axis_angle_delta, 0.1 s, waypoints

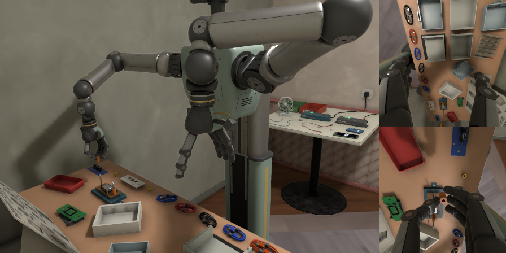R 459 -398 150, -6 -2 -100, -97 -25 6, 10, tips 0 -14 144, 23 11 145, 0 14 147, -23 11 145. L 414 323 349, 1 1 -100, 100 0 1, 126, tips 0 76 145, 23 -74 147, 0 -74 147, -23 -74 147. Base. Camera 812 806 645, -57 -77 -30, -79 61 -5

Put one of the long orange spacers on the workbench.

right position: -1.8 -4.8 -6.0; rotation: -0.04 0.07 -1.00 2.9; gripper: 0.0; thumb: 0.0 0.4 -0.1; index: 0.0 0.1 0.0; middle: 0.0 -0.7 -0.2; ring: 0.0 0.0 0.0
left position: 0.0 -0.1 0.0
base: 0.0 0.0 0.1
